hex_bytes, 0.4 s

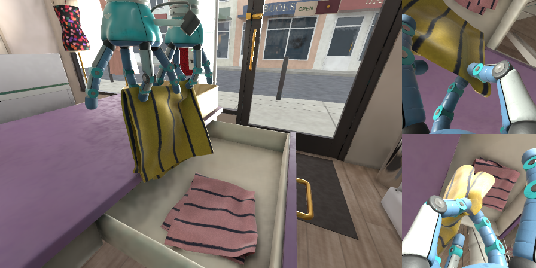R -33 72 407, -1 100 0, 69 1 -73, 0, tips 0 -6 120, 75 0 122, 0 6 120, -81 0 120. L -104 71 298, -2 100 1, 69 2 -73, 0, tips 0 7 121, 76 0 122, 0 -6 120, -75 0 122. Base. Head -12 26. Camera 1043, 0 44 90, 100 0 0

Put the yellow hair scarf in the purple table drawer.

7E0792AC09437F3759FFF8008008008008008008008008008008008007F17F7AB7949813754FFF800800800800800800800800800800800800800800800800800
